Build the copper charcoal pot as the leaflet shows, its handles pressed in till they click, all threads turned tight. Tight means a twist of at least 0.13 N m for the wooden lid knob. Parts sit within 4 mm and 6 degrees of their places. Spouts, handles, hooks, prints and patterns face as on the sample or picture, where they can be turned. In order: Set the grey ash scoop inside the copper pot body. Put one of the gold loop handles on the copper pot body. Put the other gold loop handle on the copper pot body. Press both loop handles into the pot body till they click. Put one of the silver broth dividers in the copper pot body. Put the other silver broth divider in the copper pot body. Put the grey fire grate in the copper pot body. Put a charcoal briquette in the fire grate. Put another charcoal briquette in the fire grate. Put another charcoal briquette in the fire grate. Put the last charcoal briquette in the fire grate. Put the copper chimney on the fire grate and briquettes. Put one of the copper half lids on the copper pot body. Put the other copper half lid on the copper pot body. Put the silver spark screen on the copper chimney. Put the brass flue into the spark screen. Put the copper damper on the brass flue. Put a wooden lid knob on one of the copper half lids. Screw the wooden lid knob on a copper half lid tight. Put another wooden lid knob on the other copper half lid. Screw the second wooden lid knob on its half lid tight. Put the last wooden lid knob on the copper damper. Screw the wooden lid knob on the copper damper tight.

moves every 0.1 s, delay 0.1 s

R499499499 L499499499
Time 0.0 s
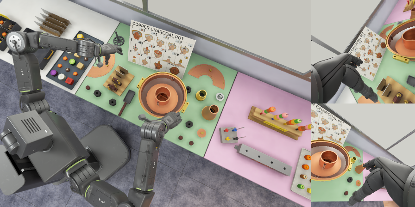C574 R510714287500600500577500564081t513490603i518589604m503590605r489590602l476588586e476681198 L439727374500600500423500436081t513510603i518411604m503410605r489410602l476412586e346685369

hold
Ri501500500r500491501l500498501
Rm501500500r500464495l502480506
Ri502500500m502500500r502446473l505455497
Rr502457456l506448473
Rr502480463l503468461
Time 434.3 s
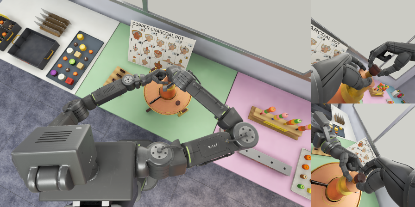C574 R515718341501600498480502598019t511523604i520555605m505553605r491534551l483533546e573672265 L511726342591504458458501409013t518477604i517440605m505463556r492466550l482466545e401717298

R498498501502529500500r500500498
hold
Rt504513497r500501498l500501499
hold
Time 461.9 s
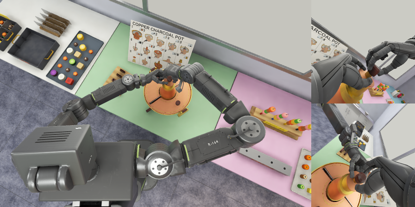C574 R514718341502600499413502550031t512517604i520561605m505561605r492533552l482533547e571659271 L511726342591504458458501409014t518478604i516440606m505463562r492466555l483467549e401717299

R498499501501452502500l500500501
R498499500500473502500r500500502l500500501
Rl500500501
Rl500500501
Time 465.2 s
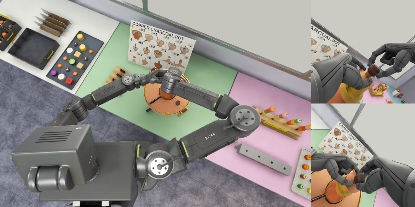C574 R514718341500600500527500596022t511521604i520556605m505554604r492535548l482534543e569657276 L511726342591504458458501409015t518479604i516440606m505463562r492466555l483467549e401717299

R499499499499458499500t500499500i500503500m500502500
R500500499500442500500t501498500i500503500m500503500
R501499499500436500500t500498499m500503500
R501499501501433501500e504501486
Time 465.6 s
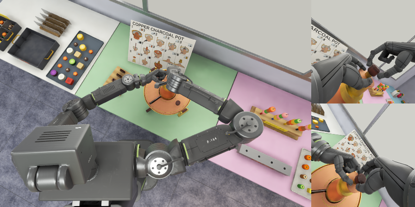C574 R513718341501600498482502598027t511519604i520559605m505558605r492534548l482534543e573660267 L511726342591504458458501409015t518479604i516440606m505463562r492466555l483467549e401717299

R501499502501433501500t500499500i500501500r500500501l500500501
R500499502501433502500t501500500i500501500m500501500r500500503
R499498502501437502500m500501500r500499503l500499504
R498498501501454502500t501500500i500501500r500501504
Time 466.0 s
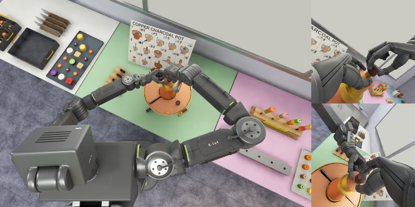C574 R514718341501600499419502559030t511518604i520560605m505560605r492534549l482534544e572659270 L511726342591504458458501409015t518479604i516440606m505463562r492466555l483467549e401717299

R498498501501474502500m500501500r500500503
Rr500500503
Rl500500501
Rr500500502l500500501
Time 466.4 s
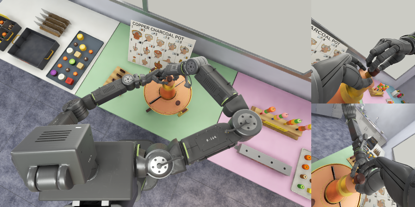C574 R514717342500600500405500531031t512518604i520561605m505561605r492534553l482533547e571659273 L511726342591504458458501409015t518479604i516440606m505463562r492466555l483467549e401717299

Rl500500501
Rt501504500i500496500m501496500r500500502l501500502
R499500499500501500500
Ri500496500
R499500499500502500500t500498500i500496500m500496500
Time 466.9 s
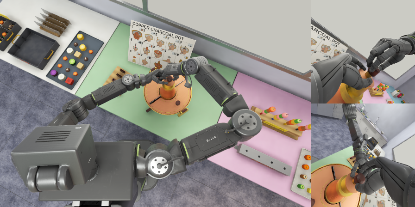C574 R514717342500600500405500531026t512520604i520558605m506558605r492533556l482533550e571659273 L511726342591504458458501409015t518479604i516440606m505463562r492466555l483467549e401717299

R499501499i500496500m500496500
R500502499t501500500i500501500m500501500
R500502499500511500500t501511498i499496499m499497499r500500498l500500499
R501502500500529499500t502521495i499492498m499493497l500500498e504498487
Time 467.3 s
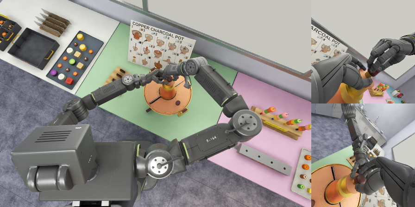C574 R513718341500600500406500533024t513519604i520556605m506556605r492533556l483533550e571659272 L511726342591504458458501409015t518479604i516440606m505463562r492466555l483467549e401717299

R500500500500536500500t502522493i499490497m499490496r500500497
R499499500501527500500t503521493i499489496l500500498
R499499500501514501500t503522492i498488496m500490496r500500497l500500498
hold
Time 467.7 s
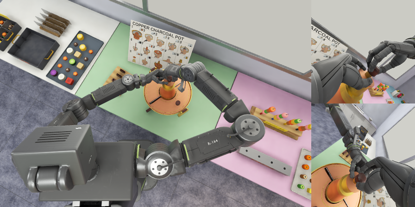C574 R514718341500600500421500562019t512523604i520554605m505554604r492533553l482533547e573659268 L511726342591504458458501409015t518479604i516440606m505463562r492466555l483467549e401717299

R499500500500501500500t504523492r500500498l500500498
Rr500500498
R499500500500503500500
R499500499499521500500r500500498l500501498
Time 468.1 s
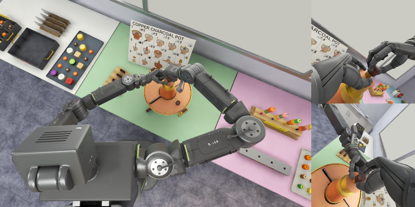C574 R514718341500600500423500563019t512523604i520554605m505554604r492533551l482533546e573659268 L511726342591504458458501409015t518479604i516440605m505463562r492466555l483467549e401717299

R499500499499539500500
R499500500500539500500
R499499500i498488496r499501499l500501499
hold
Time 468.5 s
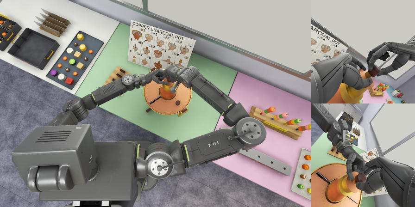C574 R514718341500600499445501584019t511523604i520554605m505554604r492533549l482534544e573659266 L511726342591504458458501409015t518479604i516440606m505463562r492466555l483467549e401717299

R499499500501503500500
hold
Rr500501499
hold
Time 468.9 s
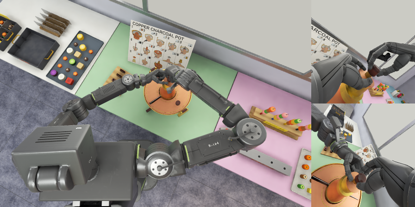C574 R514718341500600500453500588018t511523604i520554605m505554604r491534548l482535543e573659266 L511726342591504458458501409015t518479604i516440605m505463562r492466555l483467549e401717299

R499500500499509500500
R499500500499527500500t506523492r500501499
R499500500500536500500
R499499500501530500500
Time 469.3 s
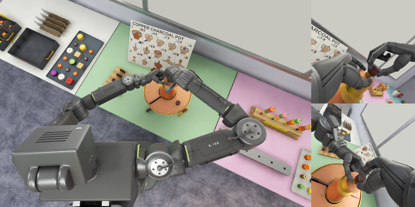C574 R514718341500600499461501592018t510523604i520554605m505554604r492535547l482535543e573659266 L511726342591504458458501409015t518479604i516440605m505463562r492466555l483467549e401717299

Rt508523491r500501500
hold
hold
hold
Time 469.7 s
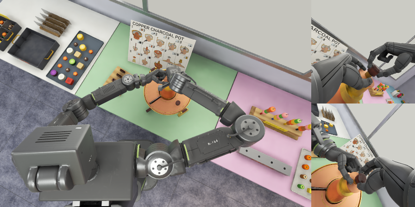C574 R513718341500600500486500599018t509523604i520554605m505555605r492536547l482535543e572659269 L511726342590504458458501409015t518479604i516440606m505463562r492466555l483467549e401717299

R500500500500515500500t510523491m499489495
R500500500500527500500
R499499501500527500500
R499499501
